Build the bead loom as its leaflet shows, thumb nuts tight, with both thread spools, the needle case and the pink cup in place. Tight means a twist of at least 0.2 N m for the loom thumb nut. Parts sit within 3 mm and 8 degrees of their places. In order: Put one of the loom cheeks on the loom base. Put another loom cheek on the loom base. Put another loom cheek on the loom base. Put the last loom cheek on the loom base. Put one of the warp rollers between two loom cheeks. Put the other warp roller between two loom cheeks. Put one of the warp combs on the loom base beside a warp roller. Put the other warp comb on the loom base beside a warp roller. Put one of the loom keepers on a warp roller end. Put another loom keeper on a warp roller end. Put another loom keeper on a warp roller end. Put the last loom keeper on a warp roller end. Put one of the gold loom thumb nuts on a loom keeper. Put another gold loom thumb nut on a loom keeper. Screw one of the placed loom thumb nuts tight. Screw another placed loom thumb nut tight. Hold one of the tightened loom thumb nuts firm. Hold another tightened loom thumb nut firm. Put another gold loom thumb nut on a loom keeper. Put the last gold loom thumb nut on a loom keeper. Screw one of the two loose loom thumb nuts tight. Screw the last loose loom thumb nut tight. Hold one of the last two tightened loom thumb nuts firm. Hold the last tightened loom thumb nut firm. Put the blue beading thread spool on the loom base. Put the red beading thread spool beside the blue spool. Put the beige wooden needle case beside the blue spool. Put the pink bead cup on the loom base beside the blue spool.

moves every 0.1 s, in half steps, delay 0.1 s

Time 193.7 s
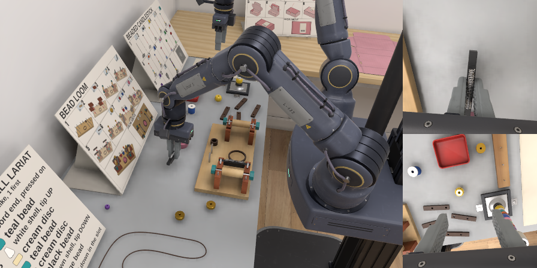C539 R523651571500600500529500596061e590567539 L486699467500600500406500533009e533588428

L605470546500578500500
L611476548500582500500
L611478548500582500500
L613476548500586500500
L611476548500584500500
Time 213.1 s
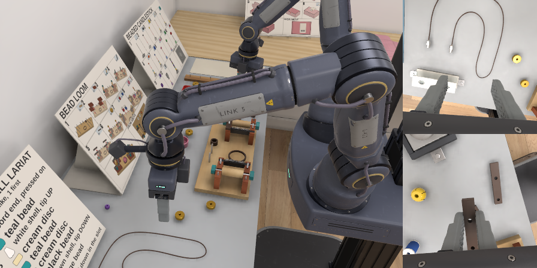C539 R545681542499600501588501453016e592562526 L488651374500600501507499600060e562569374

R469500375498488499500
R469500373498488499500
R469498373498488499500
R467498372499488502500
R469500375499488502500
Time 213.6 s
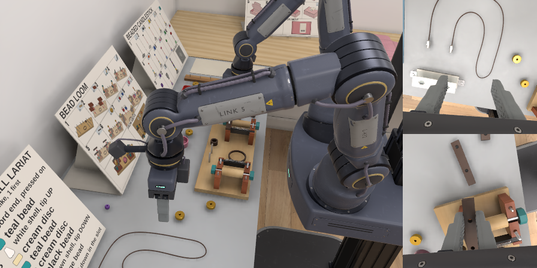C539 R537682510500600501593500463016e585561512 L488651374500600501507499600060e563569374

R467500374498488501500
R467500374498488499500
R467498374498488499500
R469498375500488500500
R470500377498488501500
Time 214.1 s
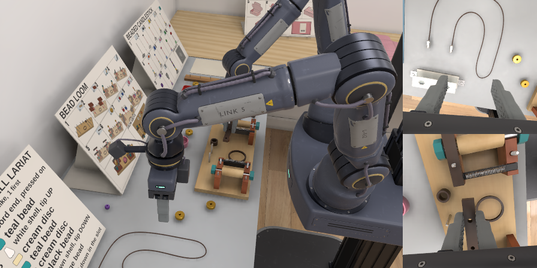C539 R528682477500600501596500473016e578565494 L488652374500600501507499600060e563569374

R470500384498490501500
R477498411498492501500
R484498437500494500500
R494500469
hold
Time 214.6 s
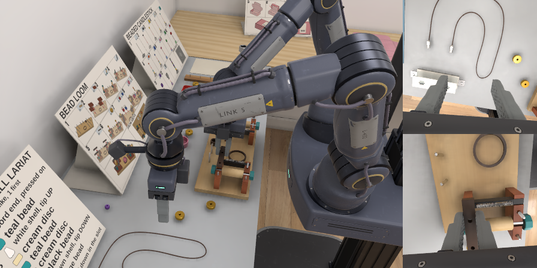C539 R522682451500600501598500481016e573571479 L488652374500600501507499600060e563569374

R501498502
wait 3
R501498502
hold
R501498502
hold
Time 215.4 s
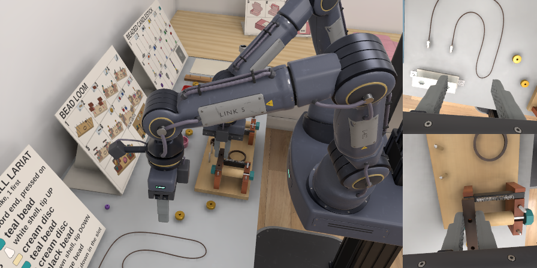C539 R521682450500600501598500481016e573571478 L488652374500600501507499600060e563569374

hold
R501500502
R501506502e492502506
R501508502
R502510501
R502508501
R504510501
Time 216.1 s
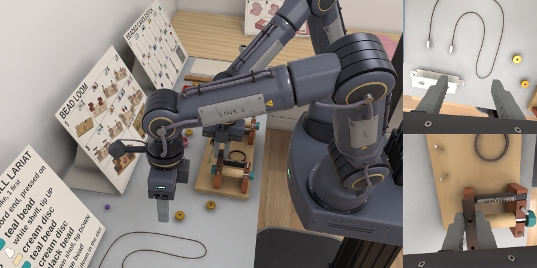C539 R521683450500600501598500481016e572572478 L488652374500600501507499600060e563569374

R503510503
R501510502
R501508502
R501508502
R503508503
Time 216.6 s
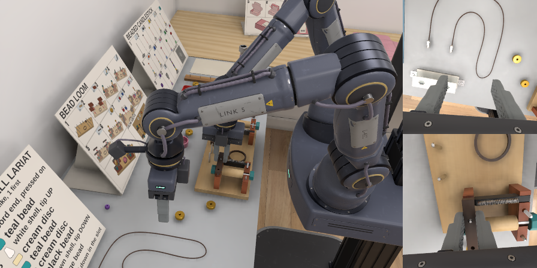C539 R521686450500600500598500481016e570573478 L488652374500600501507499600060e563569374

R503510503
R501510502
R501510502
R501508502
hold
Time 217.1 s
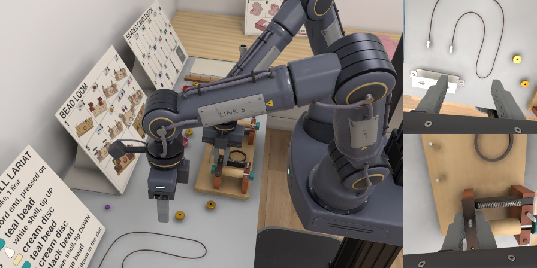C539 R521688450500600500598500481016e569574477 L488652374500600501507499600060e563569374

R502498501
R501498502
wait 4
R501498502499500502510
R501498502499500502509
hold
hold
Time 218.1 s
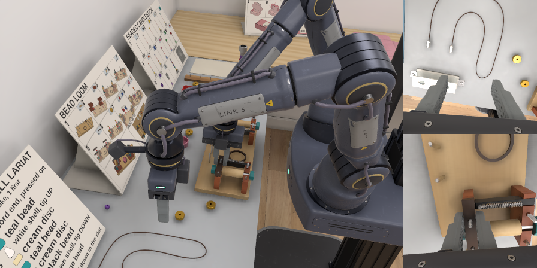C539 R521689450500600500598500481016e569574477 L488652374500600501507499600060e563569374

R504498501
R506478508
R509456521500500500507
R519456559500498500500
R532472600500496500500
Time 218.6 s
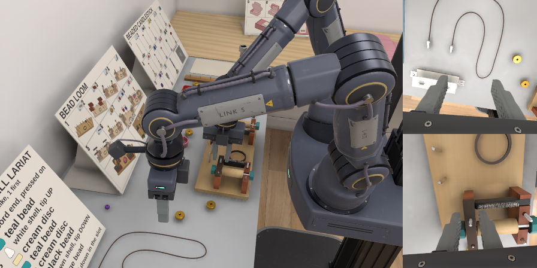C539 R522685452500600500598501481025e572571479 L488652374500600501507499600060e563569374

R539488627500496500500
R538496629500494500500
R539500634
R540500632500496500500
R541500634501494498500
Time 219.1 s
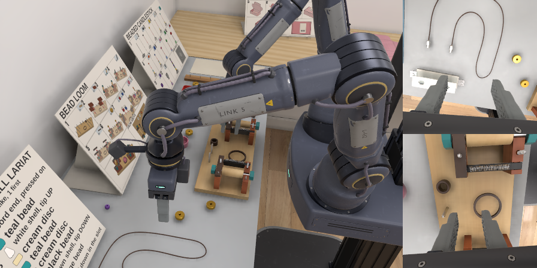C539 R530681481499600500599501485032e579563499 L488652374500600501507499600060e563569374

R542500632501494498500
R541502634502496501500
R540508630502496501500
R531540604
R523576579501496498500
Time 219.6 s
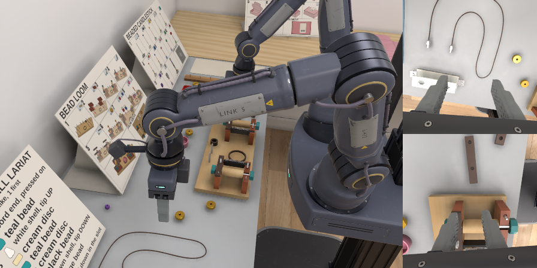C539 R540682515499600500599501490032e588561518 L488651374500600501507499600060e563569374

R513584541
R506570516
R503540503
R502516499
hold
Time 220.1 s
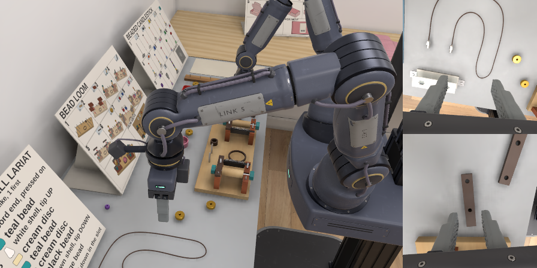C539 R542699526501600500600499492032e573568522 L488652374500600501507499600060e563569374

hold
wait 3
R500498500
hold
hold
hold
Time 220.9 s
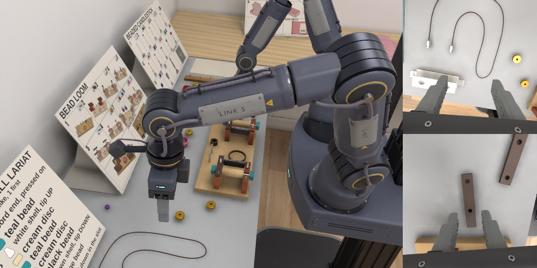C539 R542699526500600500600500491032e573568522 L488651374500600501507499600060e563569374

R502514499
R502530499
R502532501
R502524501
R502514501
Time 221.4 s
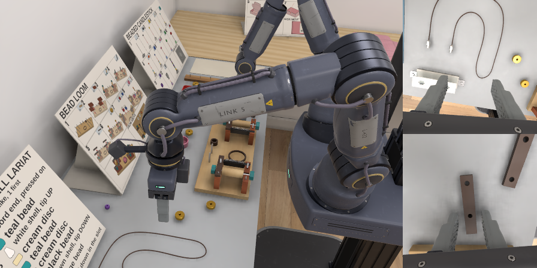C539 R542704526500600500600500491032e568571522 L488652374500600501507499600060e563569374

R502506501
hold
hold
R502500501499500502469
hold
hold
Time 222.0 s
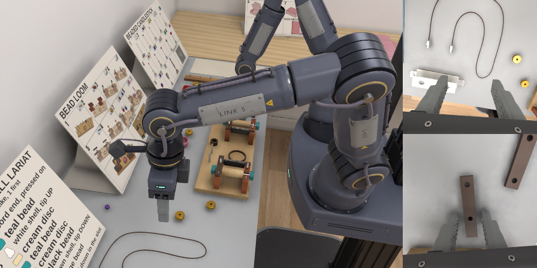C539 R542706526500600500600500492032e566573522 L488651374500600501507499600060e563569374

hold
hold
hold
hold
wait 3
R502474501
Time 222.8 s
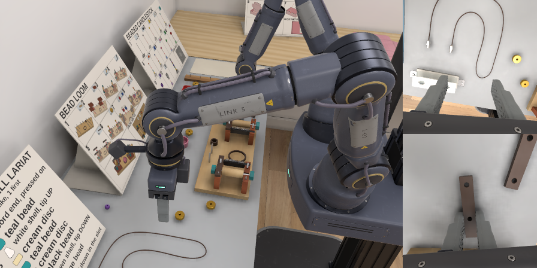C539 R542706526499600500600500492016e566573522 L488652374500600501507499600060e563569374

R503444497
R508416479500502500500e583452486
R512406458500504500500e597450480
R518416428501506498500e587460471
R525438403501510498500e566472465
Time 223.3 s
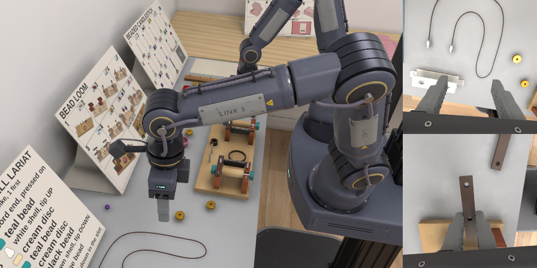C539 R543691522499600500600501490016e582564520 L488651374500600501507499600060e563569374

R527454389501510498500e550480464
R526464391500510500500
R520486421
R514510452498504499500
R508516479
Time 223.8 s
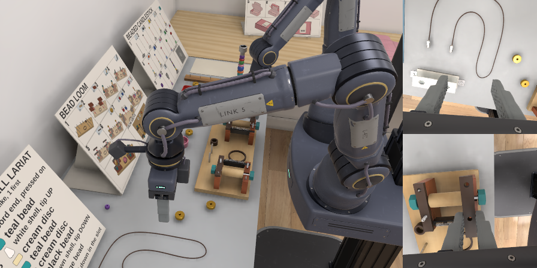C539 R550680496500600501598501482016e595559511 L488651374500600501507499600060e562569374

hold
hold
hold
hold
R500502500
R500508500
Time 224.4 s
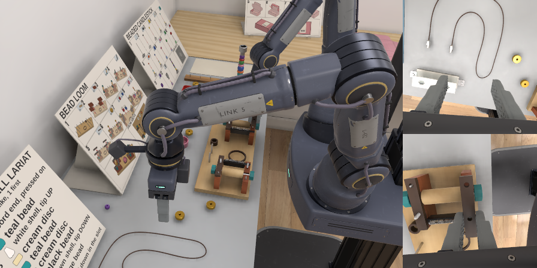C539 R550682494500600500598500482016e593559509 L488652374500600501507499600060e563569374

R502510501
R504510501
R502508501
R502508501
R502508501
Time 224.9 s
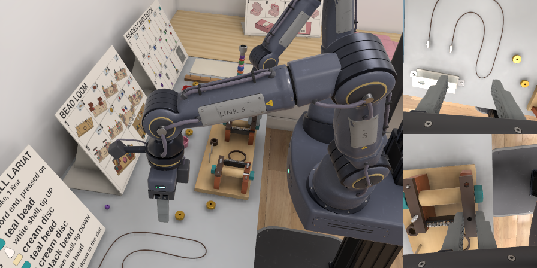C539 R550684494500600500598500482016e590559508 L488652374500600501507499600060e563569374

R504510501
R502510501
R502510501
R502508501
R502508501
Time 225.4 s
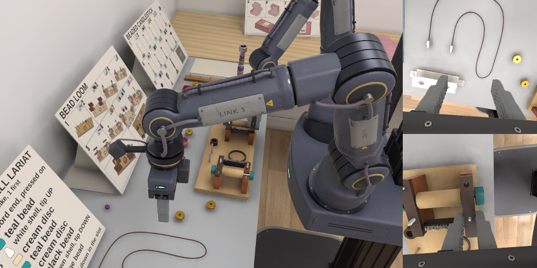C539 R550687494500600500598500482016e588560506 L488652374500600501507499600060e563569374

R502510501
R502510501
hold
hold
hold
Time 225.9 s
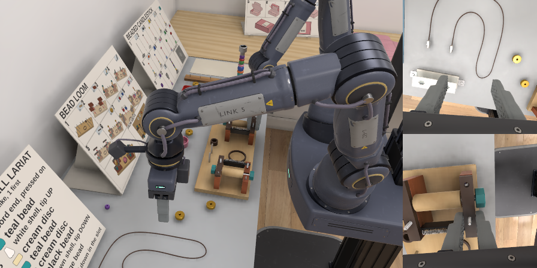C539 R550689494500600500598500482016e585561505 L488652374500600501507499600060e563569374

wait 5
R502500501500500500510
R502500501500500500509
hold
hold
hold
hold
R503490503
R504470507
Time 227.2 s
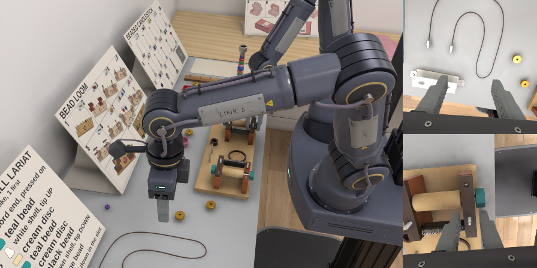C539 R550689494500600500598500482026e585561505 L488652374500600501507499600060e563569374

R508456523499502502506
R516474563499508502500
R524502598500512500500
R528528616501514498500
R530538616500514500500
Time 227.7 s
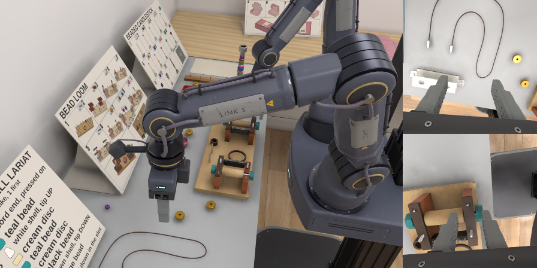C539 R553684505499600500597501477032e594559514 L488651374500600501507499600060e563569374

R530542616502514501500
R531544619502514501500
R530544616502512501500
R525538603502512501500
R520530583502510501500
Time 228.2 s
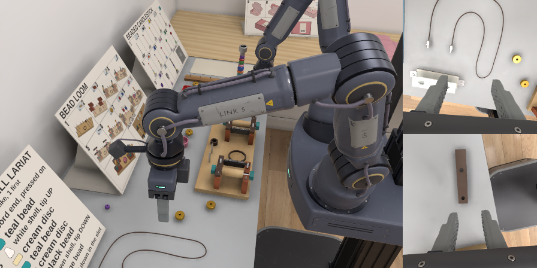C539 R559694535500600499594500465032e588563527 L488651374500600501507499600060e563569374

R513520551
R508510525500502500500
hold
R502498501
hold
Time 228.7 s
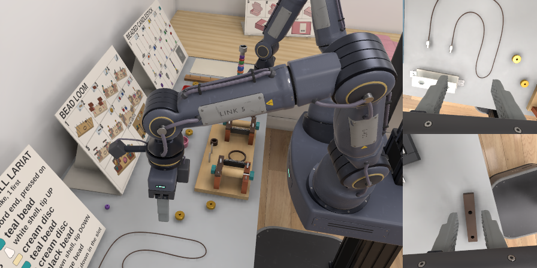C539 R562699547500600500592500461032e585567535 L488651374500600501507499600060e563569374

R502504499
R501518498
R501528498
R502528501
R502522501
